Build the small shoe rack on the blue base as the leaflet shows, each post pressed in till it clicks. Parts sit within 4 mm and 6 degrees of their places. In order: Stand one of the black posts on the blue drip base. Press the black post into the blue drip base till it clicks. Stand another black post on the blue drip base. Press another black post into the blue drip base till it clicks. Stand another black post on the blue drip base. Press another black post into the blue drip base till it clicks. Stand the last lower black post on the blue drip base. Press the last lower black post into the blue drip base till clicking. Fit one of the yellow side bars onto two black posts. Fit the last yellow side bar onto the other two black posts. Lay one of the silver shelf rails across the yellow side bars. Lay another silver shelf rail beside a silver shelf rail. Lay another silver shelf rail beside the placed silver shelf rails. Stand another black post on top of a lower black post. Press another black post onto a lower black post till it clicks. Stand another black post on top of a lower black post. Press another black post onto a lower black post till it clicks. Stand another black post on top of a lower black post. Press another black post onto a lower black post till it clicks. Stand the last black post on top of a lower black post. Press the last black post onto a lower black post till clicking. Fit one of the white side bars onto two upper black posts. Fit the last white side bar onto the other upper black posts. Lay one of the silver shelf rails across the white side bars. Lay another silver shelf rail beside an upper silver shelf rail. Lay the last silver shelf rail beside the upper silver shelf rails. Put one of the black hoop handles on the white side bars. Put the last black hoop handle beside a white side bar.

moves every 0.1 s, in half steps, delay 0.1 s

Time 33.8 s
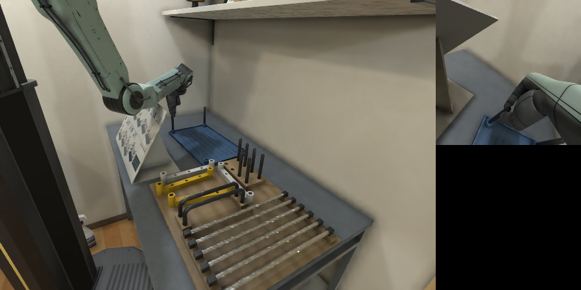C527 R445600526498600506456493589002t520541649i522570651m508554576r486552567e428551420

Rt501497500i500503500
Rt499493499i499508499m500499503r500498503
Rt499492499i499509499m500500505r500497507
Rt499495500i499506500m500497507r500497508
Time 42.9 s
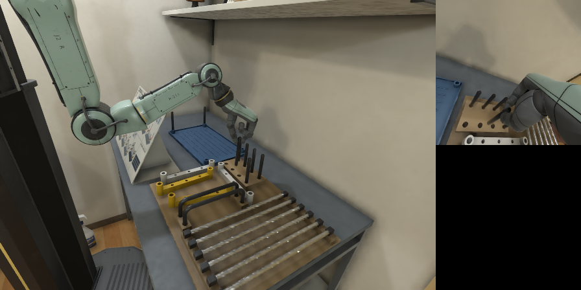C527 R523587431500600503599500512000t520541648i522567650m508553577r486551569e420559388

R490488598506466511500
R502496601505466509500
R522502599505466504500
R539508596504468500500
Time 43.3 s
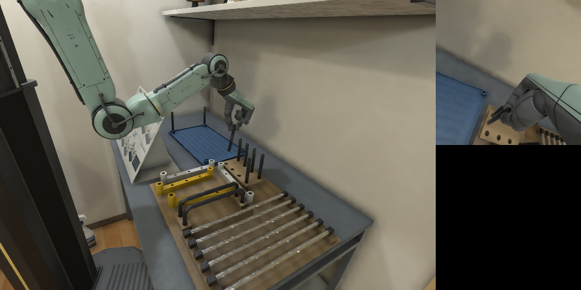C527 R520584451491599504593507537001t520541648i522567650m508554576r486551568e430557394

R550514591503474493500
R552518581502478486500
R545524563502484481500
R533530545502488481500
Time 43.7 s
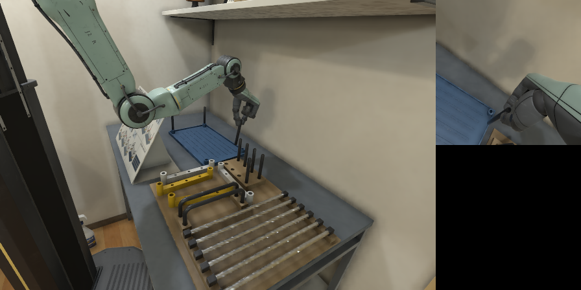C527 R530587471494600503583503555001t520541648i522567650m508554576r486551568e442553403

R517530525500494485500
R508524508500498489500
R500516500
hold
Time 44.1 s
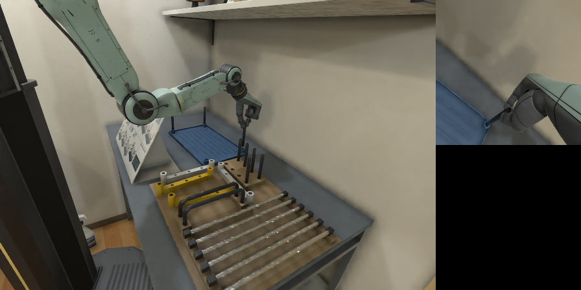C527 R535593477504600503580495560001t520541648i522567650m508554576r486551568e442552405

hold
hold
R501502498
R499504497
R499506497
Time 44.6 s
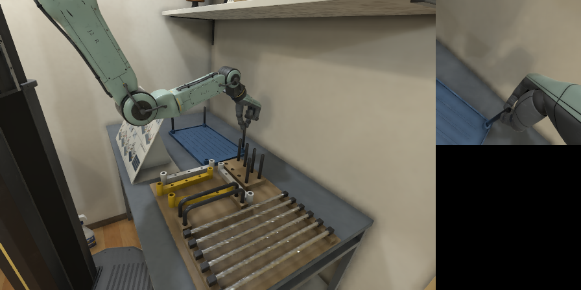C527 R535593477505600503580494560001t520541648i522567650m508554576r486551568e442552405

R498508499
R500512500
R500512500
R500510500
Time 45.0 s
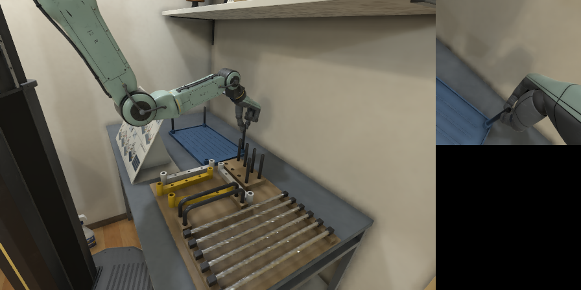C527 R535595477505600503580494560001t520541648i522567650m508554576r486551568e441553405

R500510500
R502510501499500502500
R504510502
R504510502499500502500
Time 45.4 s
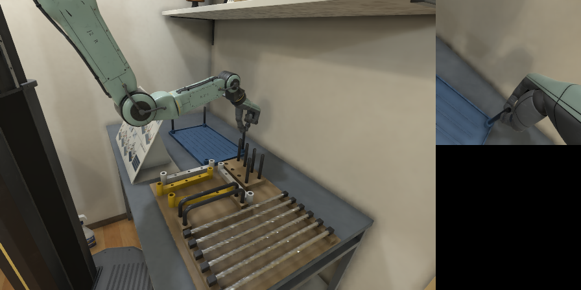C527 R536598477504600503580495560001t520541648i522567650m508554576r486551568e442552405

R502510501498500504500
R502508501
hold
hold
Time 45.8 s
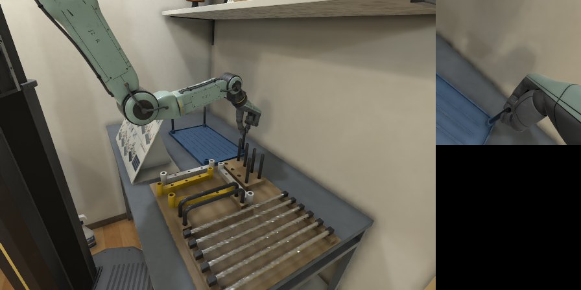C527 R536600477502600502580497560001t520541648i522567650m508554576r486551568e443552405

hold
hold
Rt502510497i502489497r500501499
Rt501504499i501496499r500501500
Rt500499500i500501500r500499500
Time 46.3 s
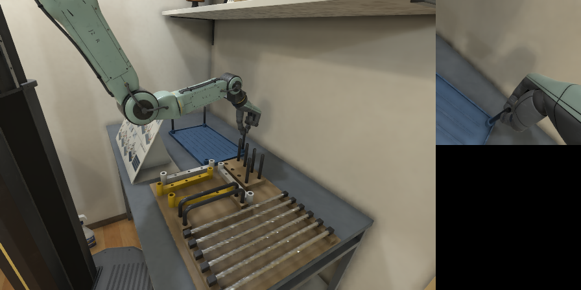C527 R536600477502600502580497560001t520541648i522567651m508554575r486551568e443552405

Rr500499501
Rt500499500
Rt500499500i500501500
Rt500497500i500503500
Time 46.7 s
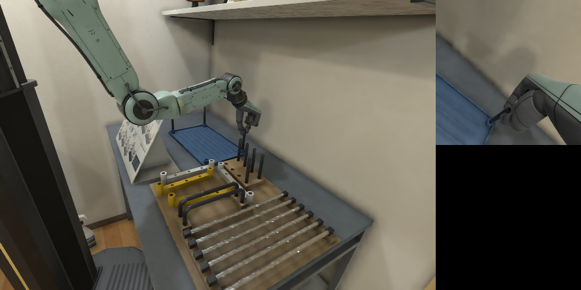C527 R536600477502600502580497560004t520539649i522569651m508554575r486551568e443552405

Rt500493500i499509499m500498503r500499503
Rt500493500i499510499m500499505r500499506
Rt500496500i499507500m500499510r500499507
Rt499500500i499503500r500499507
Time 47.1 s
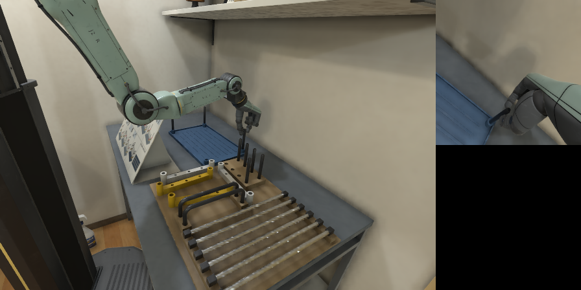C527 R536600477502600502580497560012t520533649i521576650m508553578r486550571e443552405

Rt500502500m500500504r500499505
R500498500m500500503
R500486500m500500503r500500502
R498472499
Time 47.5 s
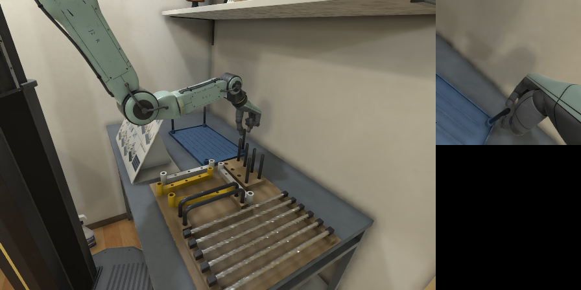C527 R536600477502600502580497560013t519533649i520579650m508552585r486548579e443552405

R495468496m500500503
R489472491
R482482486
R478492481
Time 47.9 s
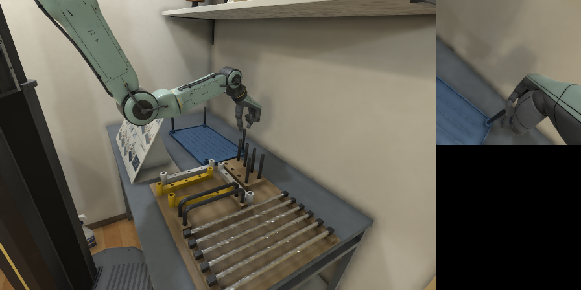C527 R535594476502600502580497560013t519534649i520579650m508552589r486549580e442552405

R482502486
R491506492
R497512497
R498514499
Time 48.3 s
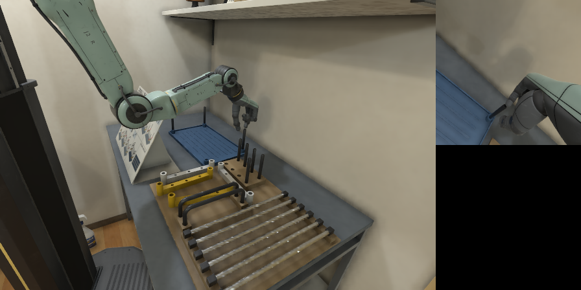C527 R531593473502600502580497560013t519534649i520579650m508552590r486549580e439554403

R498516499
R497522497
R497526497i500501501
R497530497
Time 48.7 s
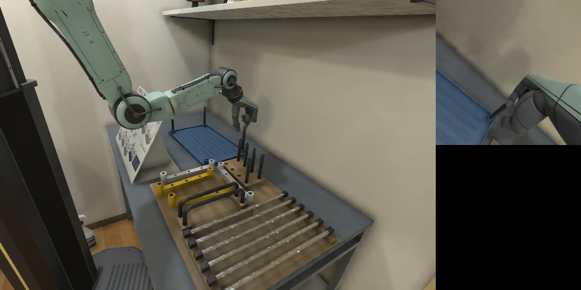C527 R531594474504600504580495560012t519534649i521577649m508552590r486549580e438554402

R497530497
Ri499504502
Ri499505502
Ri499506502
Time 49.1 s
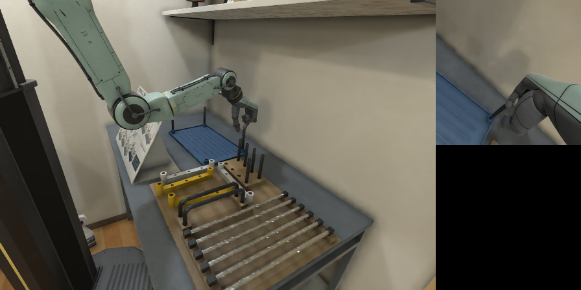C527 R531594474505600505580493560011t519534649i521575649m508552590r486549580e438554402

Ri499507502
R497532497
R495534496i499505501
R495538496
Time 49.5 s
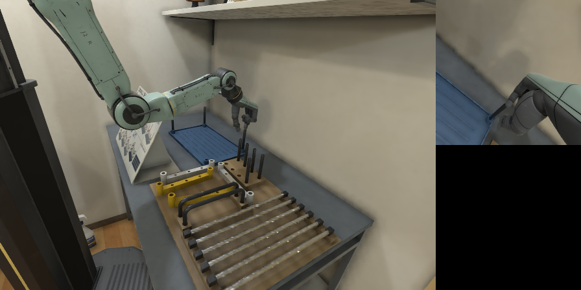C527 R531594474505600505580493560013t519534649i520579651m508552590r486549580e438554402

R496540494
R495542496
hold
Ri499506501
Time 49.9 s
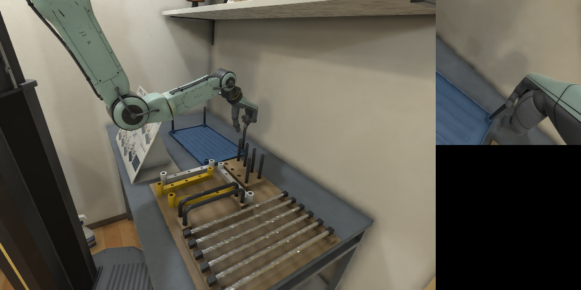C527 R531594473506600506580492560012t519534649i521577650m508552590r486549580e437554401

Ri499507501
hold
R494538498
R496524498i499507502
R498506499i499507502
R500486500i499506502
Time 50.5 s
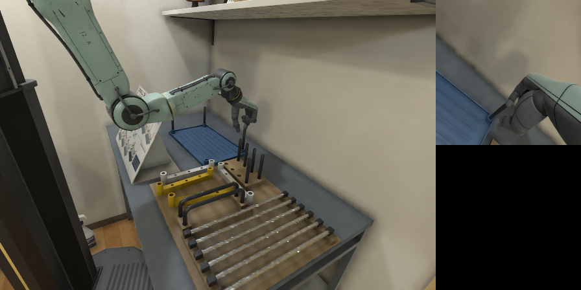C527 R531594473505600505580493560013t519534649i520579649m508552590r486549580e437555401

R503464497498504504500
R505448474505512504500i500498500
R502450446508518506500i500495499
R501458422510522507500i501495499
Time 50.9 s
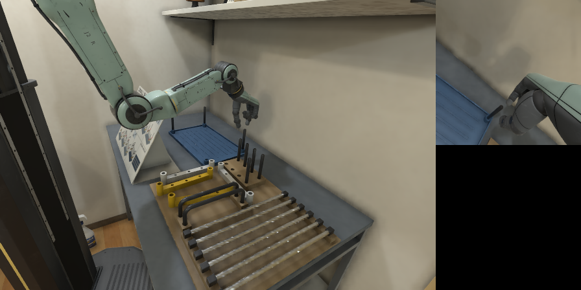C527 R531588471502600505582496557015t519534649i520584651m508552590r486549580e438554402

R505468408508524506500
R503478403505524504500
R502484400501524503500
R500494400497526501500
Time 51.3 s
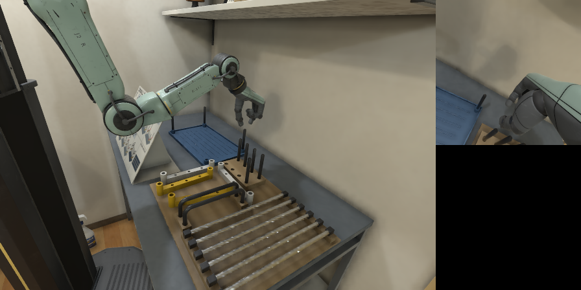C527 R532580453500599511591495541013t519534649i521579650m508552590r486549580e434556395

R498506399496524500500
R499516402494524498500
R500526406493522497500
R497536416490520498500
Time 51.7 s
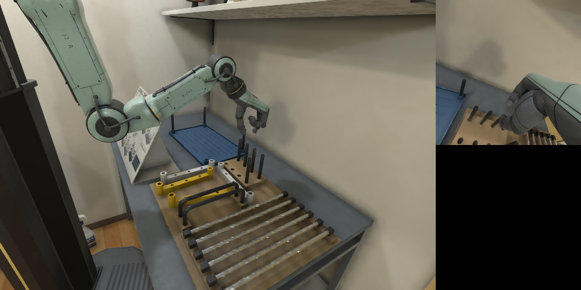C527 R532580430502599510597495523013t519534649i521579650m508552590r486549580e427558389

R497542427488520497500
R499544447491516496500
R498542469493512497500
R497536486494508499500
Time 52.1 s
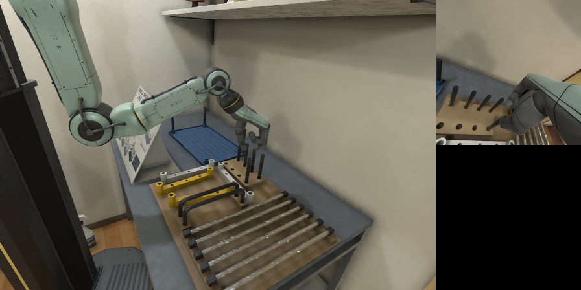C527 R532589414505600503599494510013t519534649i521579650m508552590r486549580e419559385

R499530497
R500528500498500499500
R500528500
R500526500
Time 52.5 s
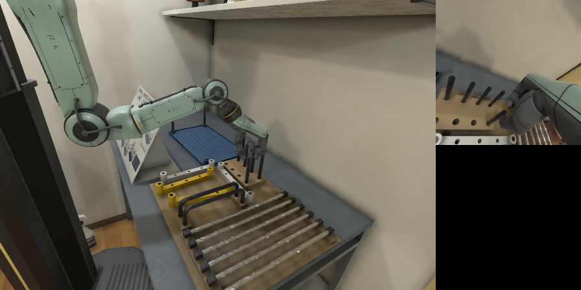C527 R531596412506600500600494507013t519534649i521579650m508552590r486549580e417560385

R500522500
R500512500
R500504500
hold
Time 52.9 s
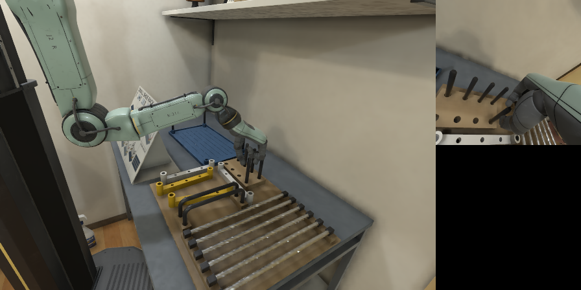C527 R532600412506600500600494507013t519534649i521579650m508552590r486549580e416560385

hold
Rt500503500i500495500
Rt500504500i500494500
Rt500504500i500494500
Rt500504500i501494500
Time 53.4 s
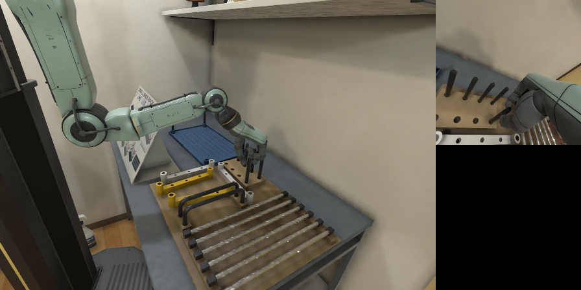C527 R532600412506600500600494507008t520537649i521575651m508552590r486549580e416560385

Rt500504500i501494500
Rt500504500i501494500
Rt500505500i501494500
Rt500503499i500496499
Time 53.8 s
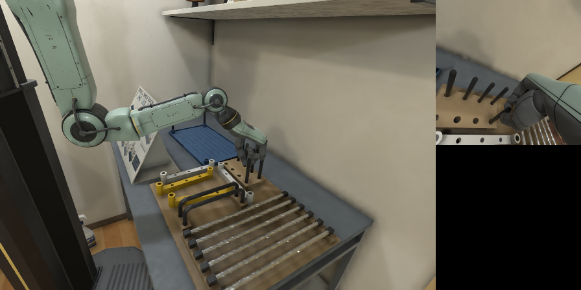C527 R532600412506600500600494507001t520540649i522569651m508552590r486549580e416560385

Rt500508497i501491496m500500497r500500498
Rt501513495i502487494m500499496r500500496
R500494500t501514496i502486495
R500484500m500500496r500500496
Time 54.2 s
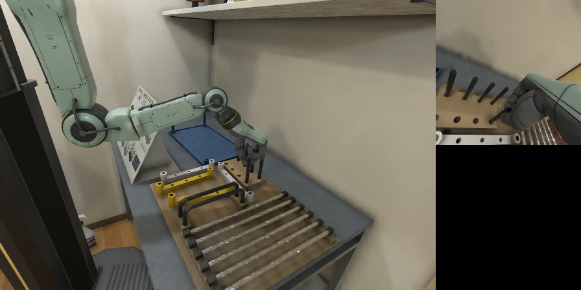C527 R532600412506600500600494507000t519541648i522568650m508552586r486549576e416560385

R500474500m500500496r500500497
R498472499t502513496m500500496r500500497
R500472500500498500500m500500496r500501497
R499476502500492500500
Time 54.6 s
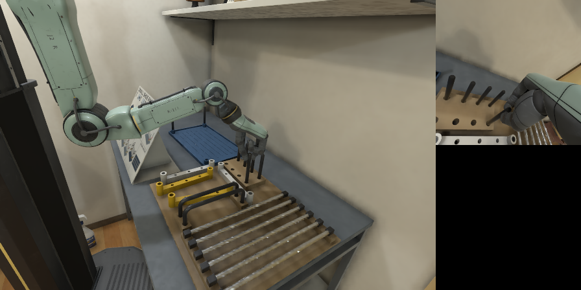C527 R531595412506600500600494507000t519541648i522567650m508552582r486549573e417560385

R495476507500484500500m500500496r500501497
R485476513500476500500
R480474522503470499500m500501497r500501497
R472474529502468501500
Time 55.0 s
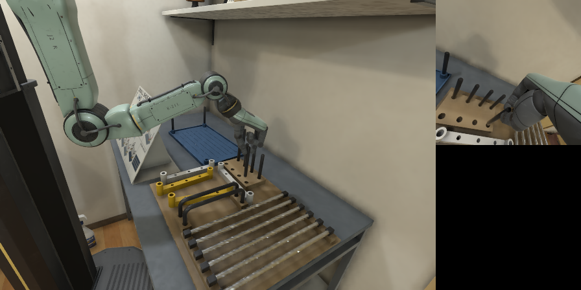C527 R529589415506600501598493521000t520541648i522568650m508552578r486550570e417560385

R468478534502466501500
R467482536502464501500m500501499r500501499
R466484538502464501500
R465486539502464501500
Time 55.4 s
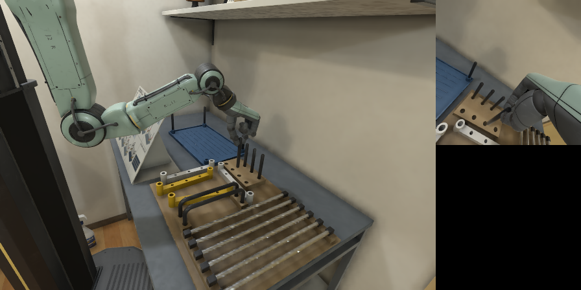C527 R522585422506600504589493546000t520541648i522568650m508554576r486551568e416560384

R465488539502464501500
R467490540500464500500
R467490540500466500500
R465494539502466501500
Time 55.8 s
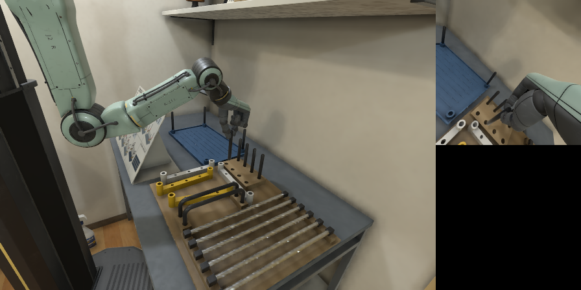C527 R514582432505600505571493570000t520541648i522568650m508554576r486552568e416560385

R464498539502464501500
R464500537502464501500
R464502537499464502500
R465508535499464502500
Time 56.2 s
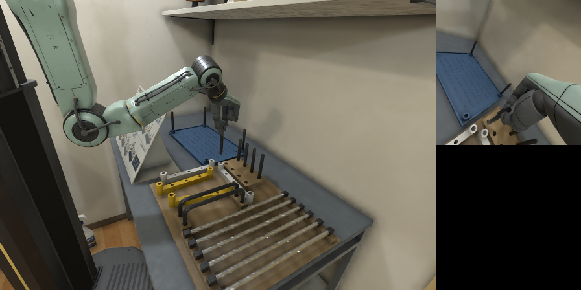C527 R507582440504600507552492585000t520541648i522568650m508554576r486552568e416560385

R464512532500466500500
R463516530500466500500
R466522529499464502500
R470526524499466502500
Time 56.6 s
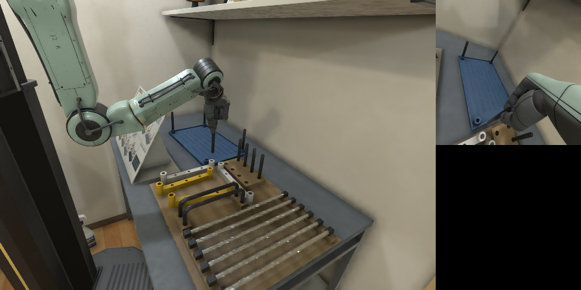C527 R498585447502600506524494597000t520541648i522568650m508554576r486552568e418559386

R477528518500470500500
R482528512500474500500
R491524507499480502500
R497522501499488502500
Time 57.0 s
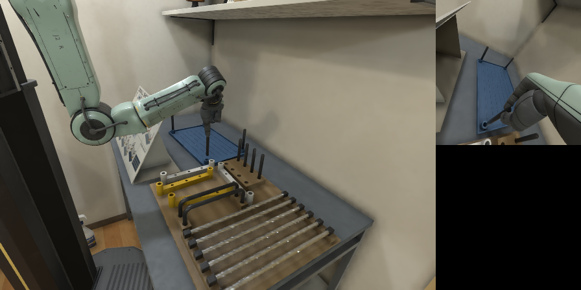C527 R494591450501600506504494600000t520541648i522568650m508554576r486552568e420559387

R500516500
hold
hold
hold
R498500499
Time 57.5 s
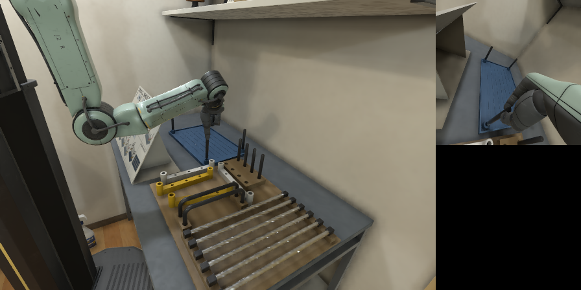C527 R494593450500600505502495600000t520541648i522568650m508554576r486552568e420559387

R500504500
R500508500
R500510500
R500510500
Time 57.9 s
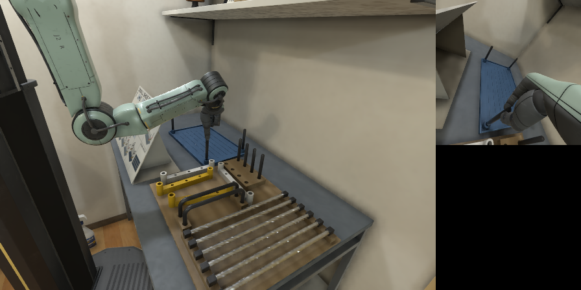C527 R494594450500600505502495600000t520541648i522568650m508554576r486552568e420559387

R500510500
R500510500
R500512500
R500512500
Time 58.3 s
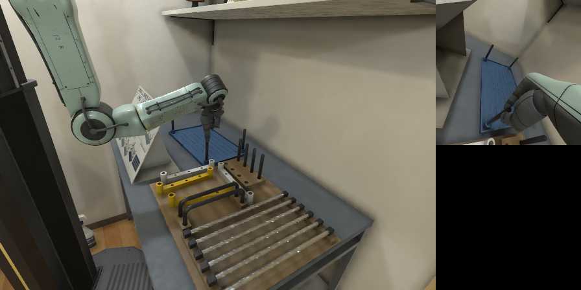C527 R494597451500600505502495600000t520541648i522568650m508554576r486552568e419559387

R500510500
R500510500
R498510499
R497508501
